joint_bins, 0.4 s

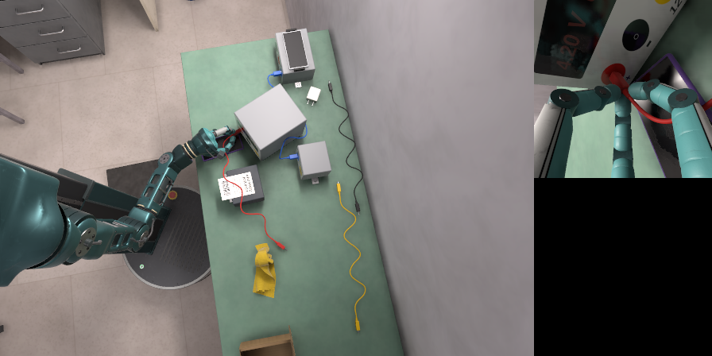R joints -91 -4 82 65 41 117, 210 447 44, 49 68 -54, -32 -44 -84, 4, tips 0 -12 150, 14 8 150, -3 2 150. Torso joints 706. Base. Camera 476 117 1253, -7 18 -98, 94 35 0

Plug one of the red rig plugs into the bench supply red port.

129 130 126 128 127 128 0 128 131 126 125 126 125 131 126 125 128 128 128 128
